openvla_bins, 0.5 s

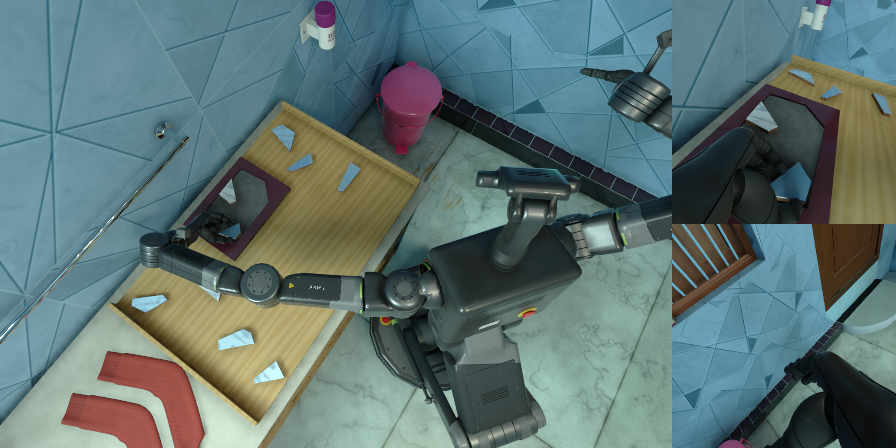R 628 -343 884, -18 -54 82, 96 7 25, 96, tips 15 -12 123, 21 106 124, 4 106 125, -13 107 122, -28 104 102. L -316 21 1127, 71 28 64, 5 89 -44, 20, tips 15 -21 124, 15 -68 125, 7 -44 65, -10 -42 58, -21 -41 53. Base. Camera 1103, -3 -33 -94

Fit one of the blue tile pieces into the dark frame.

128 128 128 128 128 128 255 128 128 128 128 128 128 128 128 128 128 128 128 128 128 128 128 128 128 128 127 128 58 128 135 129 127 121 129 128 128 128 128 128 128 128 128 128 128 128 128
